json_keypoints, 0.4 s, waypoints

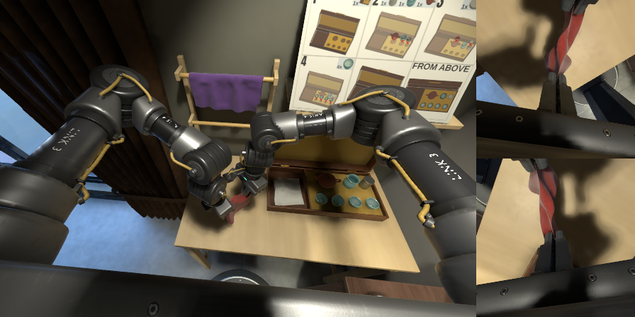R 438 5 173, -3 15 -99, 74 66 7, 3. L 372 78 174, 17 -9 -98, -75 -66 -6, 3. Base. Head 5 52. Camera 126 6 758, 62 5 -78, 8 -100 0
{"right": {"points": [441.5, -12.7, 291.9, 429.0, -2.5, 172.4, 446.1, 12.7, 174.1]}, "left": {"points": [351.6, 89.3, 291.6, 363.2, 70.5, 173.1, 380.0, 85.4, 174.5]}, "base": [0.0, 0.0, 0.000], "head": [0.079, 0.899]}

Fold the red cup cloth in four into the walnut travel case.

{"right": {"points": [440.8, -15.0, 295.2, 427.9, -5.8, 175.6, 446.4, 10.2, 177.4]}, "left": {"points": [352.1, 87.6, 295.3, 363.6, 68.1, 176.8, 382.0, 84.0, 178.5]}, "base": [0.1, 0.0, 0.000], "head": [0.078, 0.898]}
